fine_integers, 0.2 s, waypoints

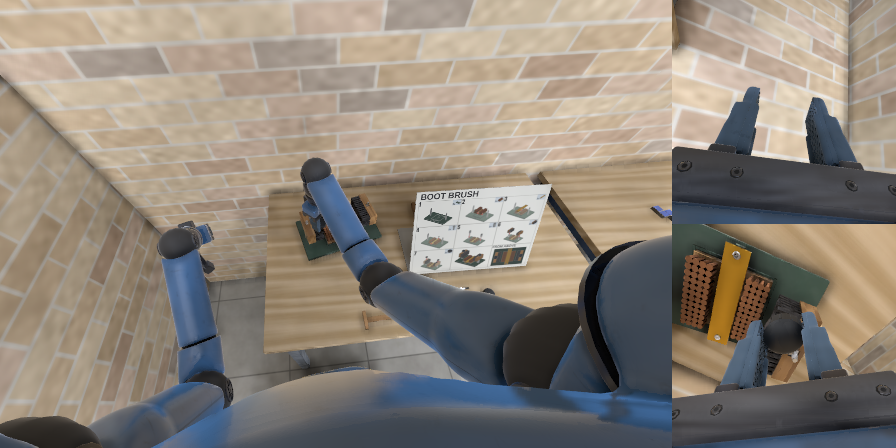R 589 -59 163, -1 -1 -100, -67 74 0, 35. L 602 311 181, 63 15 -76, -24 97 -1, 46. Base. Head -11 56. Camera 100 -14 879, 55 -11 -83, -19 -98 0
58858,-5873,16311,11250,-29227,46,3472,60243,31067,18133,-2978,24244,1021,4555,0,0,0,-1926,9768

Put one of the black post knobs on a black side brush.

62096,-2763,16213,13177,-28503,-26,47,60232,31066,18140,-2990,24261,998,4555,8,14,2,-1913,9770
